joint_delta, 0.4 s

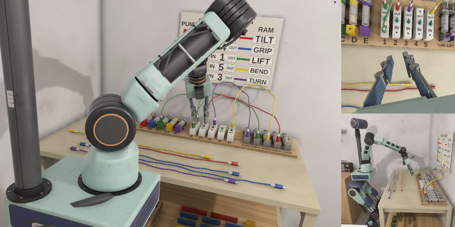R joints -118 -45 -109 107 -68 48 20, 590 -116 928, 39 -9 -92, 28 -94 20, 28. Torso joints 297. Camera -521 -281 1295, 92 24 -31, 28 -96 7

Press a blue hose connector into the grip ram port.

R537518504497515649252513
